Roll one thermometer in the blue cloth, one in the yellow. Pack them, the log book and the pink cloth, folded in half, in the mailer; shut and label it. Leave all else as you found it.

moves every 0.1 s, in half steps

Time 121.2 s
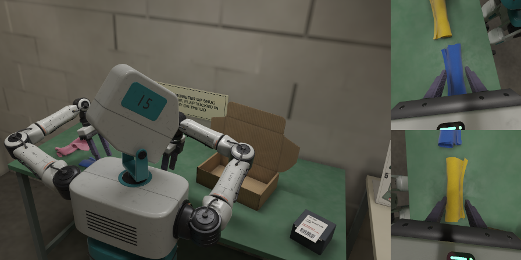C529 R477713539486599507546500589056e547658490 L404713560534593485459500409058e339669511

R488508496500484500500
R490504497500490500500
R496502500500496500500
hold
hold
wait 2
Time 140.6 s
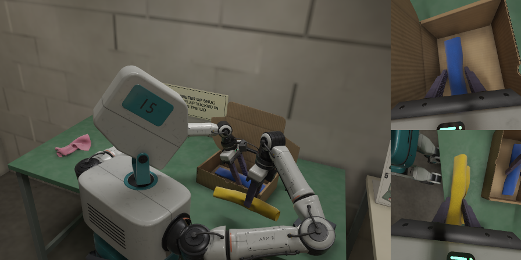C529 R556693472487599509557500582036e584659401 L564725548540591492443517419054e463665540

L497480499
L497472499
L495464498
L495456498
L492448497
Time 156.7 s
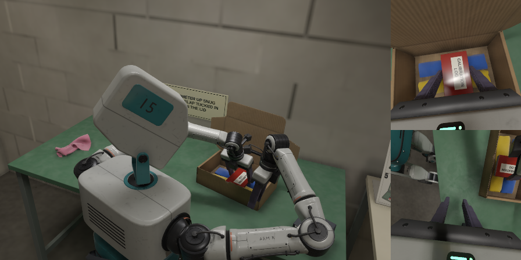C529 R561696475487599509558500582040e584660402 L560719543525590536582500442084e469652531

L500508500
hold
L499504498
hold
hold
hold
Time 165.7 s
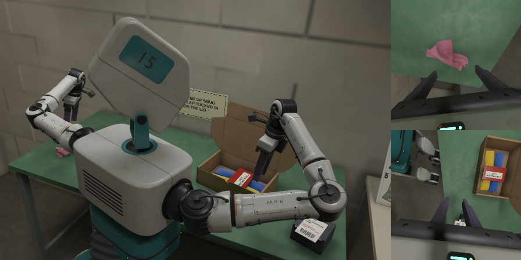C529 R561666475487599509558500582040e584630402 L352694602477597500503500400118e355646530

L510516503500486496500
L513520506502482495500
L513524506504478494495
L515528507503474492500
L517530506503472490495
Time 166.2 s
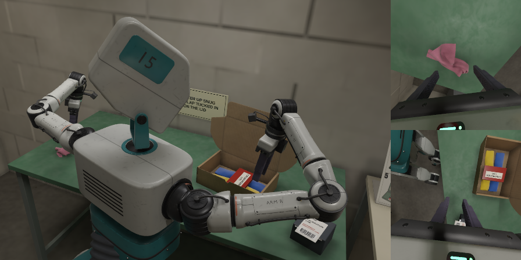C529 R561666475487599509558500582040e584630402 L356700603482598498521502402108e356645531

L520532507505472490500
L520532507505472492495
L520530507503472492500
L521530509503472490495
L519532510505472490500
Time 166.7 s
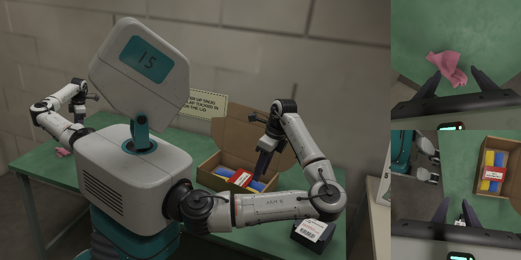C529 R561666475487599509558500582040e584630402 L361708605490599497545502411093e357645532

L518532508505472492495
L517528506503474492500
L517524506503478492495
L514520508504482494500
L510518505502486495495
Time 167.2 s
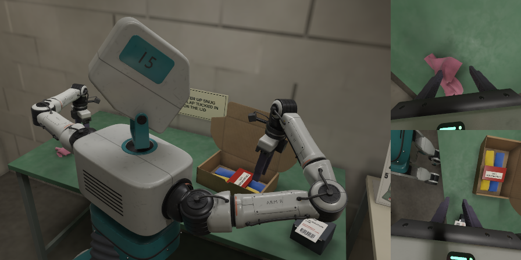C529 R561666475487599509558500582040e584630402 L365716607497600499565501424083e358645533

L508512503501490497500
L503508503501492497495
hold
L500500500500500500495
hold
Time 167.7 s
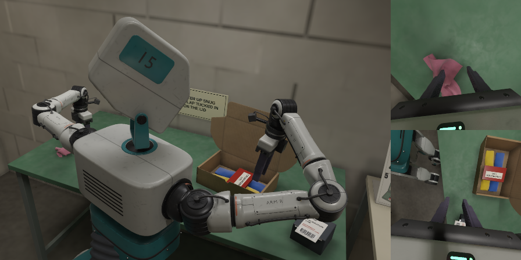C529 R561666475487599509558500582040e584630402 L367718608500600500570500429068e358645533

L502500499500500500495
hold
L500500500500500500495
hold
L500500500500500500495
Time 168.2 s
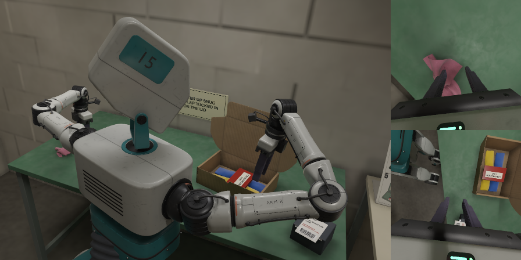C529 R561666475487599509558500582040e584630402 L367718608500600500570500429058e358645533

hold
L500500500500500500495
hold
L500500500500500500495
hold
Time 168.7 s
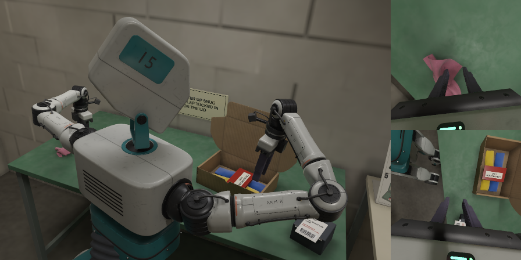C529 R561666475487599509558500582040e584630402 L367718608500600500570500429043e358645533

L500500500500500500495
hold
L500500500500500500495
hold
L500502500500500500497
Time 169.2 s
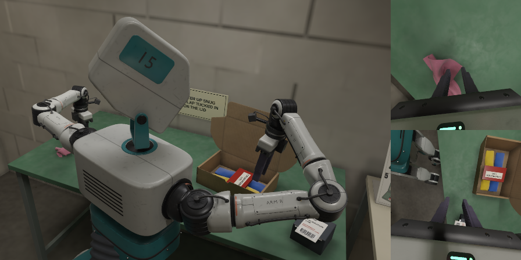C529 R561666475487599509558500582040e584630402 L367718608500600500570500429033e358645533

L500504500
L500510500
L500516500
L500520500
L500524500
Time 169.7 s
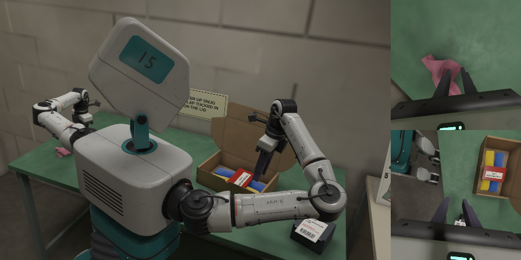C529 R561666475487599509558500582040e584630402 L367721607500600500570500429030e358645533

L500524500
L498524501
L498522501
L500518500
L502514499
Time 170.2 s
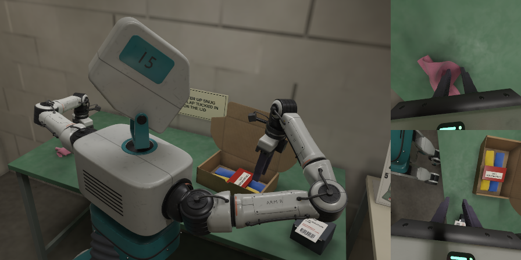C529 R561666475487599509558500582040e584630402 L367728608500600500571500429030e359646534

L502510499
L500508500
L500506500
L500504500
hold
hold
L500504500500500500495
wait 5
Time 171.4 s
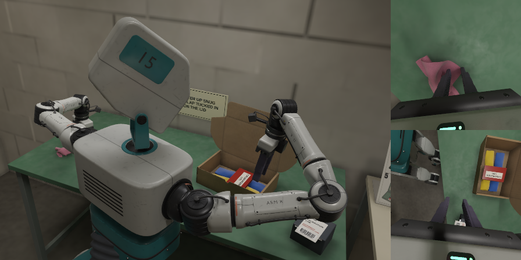C529 R561666475487599509558500582040e584630402 L367729607500600500571500429030e359646534

hold
hold
L500504500500500500497
hold
hold
hold
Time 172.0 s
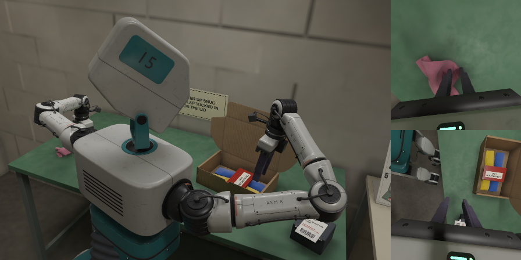C529 R561666475487599509558500582040e584630402 L367729608500600500571500429024e359646534

L498504501500500500495
hold
L500504500500500500497
hold
hold
hold
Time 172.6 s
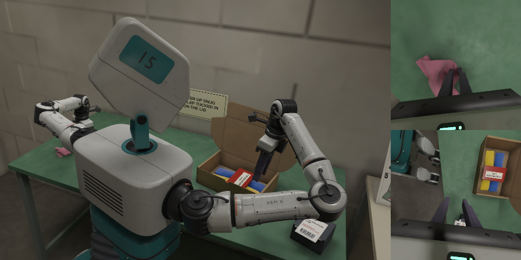C529 R561666475487599509558500582040e584630402 L367729608500600500571500429016e359646534

L498504501500500500495
hold
L496504501501500502497
hold
hold
hold
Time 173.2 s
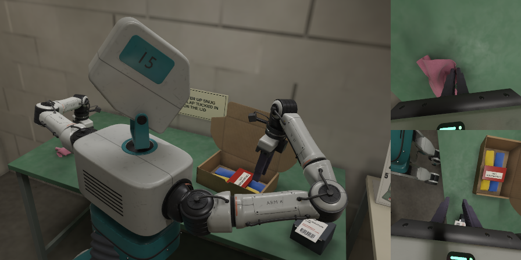C529 R561666475487599509558500582040e584630402 L367729608500600501571501429006e359646534

L498504501498500501497
L496504501
hold
L496504501500500500500
hold
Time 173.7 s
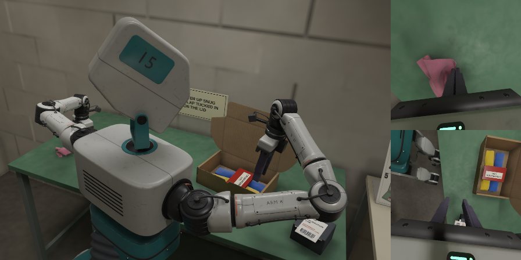C529 R561666475487599509558500582040e584630402 L367729608500600500571500429002e360646535

hold
L496504501
hold
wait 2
L497500499
L499496498
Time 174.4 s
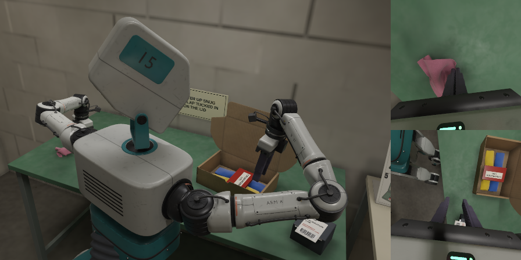C529 R561666475487599509558500582040e584630402 L366729608500600500571500429002e360646535

L504490499
L506482498
L509474496
R500500500502500499503 L511470496
L513464495
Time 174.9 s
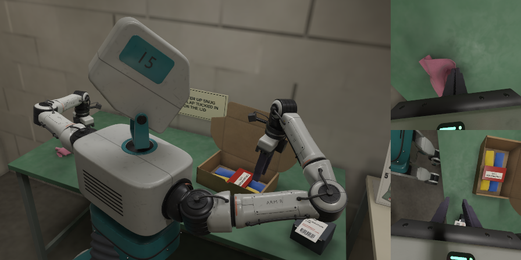C529 R561666475487599509558500582040e584630401 L368724608500600500571500429002e358646534

R498502501500500500504 L516460492
R497502503501500502500 L520456490500502500500
R498502505501500504500 L524452491503504501500
R496502506504500505500 L527450488503504501500
R494504507505498507505 L530450484503504501500
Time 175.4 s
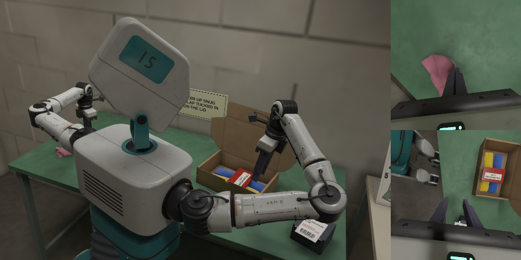C529 R560667476485598511558500582044e584631401 L374711605499600502569502428002e356645531

R493506509505498509500 L534450483503506501500
R490506514508500510500 L536450482503508503500
R489508515509500512500 L539452479505510502500
R489508515509500514505 L541450478505512502500
R487508516509500514500 L543450477505512502500
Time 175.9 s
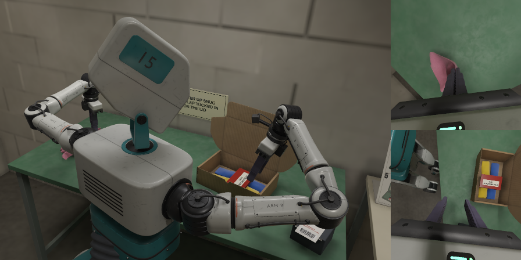C529 R558669479476596516557500582054e585634399 L383699600497600507564507423002e354646529

R486510518509500514500 L545452477505512502500
R484510519512498515500 L547452476507512502500
R486508518512500515505 L547452476507514502500
R486510518510500515500 L548452473507514502500
R484510519510500515500 L548454473509514501500
